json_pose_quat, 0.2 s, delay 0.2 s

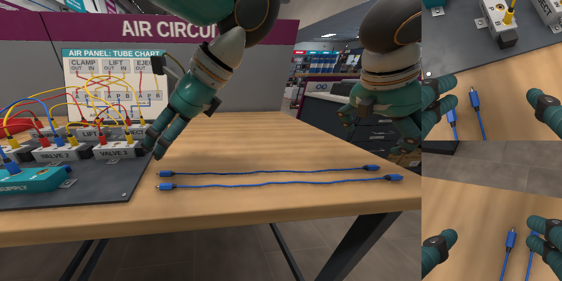R 489 -363 932, 28 -54 -79, -93 -37 -8, 73, tips 0 -45 145, 12 44 147, -12 45 147. L 465 89 933, 23 55 -80, 95 -29 7, 73, tips 0 46 146, 12 -44 147, -12 -44 147. Base. Head 0 26. Camera 200 0 1057, 90 0 -43, 0 -100 0
{"right": {"position": [0.489, -0.363, 0.932], "rotation": [0.150, 0.775, -0.542, 0.288], "gripper": 0.073, "thumb": [0.000, -0.045, 0.145], "index": [0.012, 0.044, 0.147], "middle": [-0.012, 0.045, 0.147]}, "left": {"position": [0.465, 0.089, 0.933], "rotation": [0.159, -0.756, -0.574, -0.273], "gripper": 0.073, "thumb": [0.000, 0.046, 0.146], "index": [0.012, -0.044, 0.147], "middle": [-0.012, -0.044, 0.147]}, "base": [0.000, 0.000, 0.000], "head": [0.001, 0.449]}

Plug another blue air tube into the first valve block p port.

{"right": {"position": [0.494, -0.360, 0.886], "rotation": [0.162, 0.764, -0.540, 0.314], "gripper": 0.072}, "left": {"position": [0.469, 0.089, 0.887], "rotation": [0.169, -0.746, -0.573, -0.295], "gripper": 0.072}}
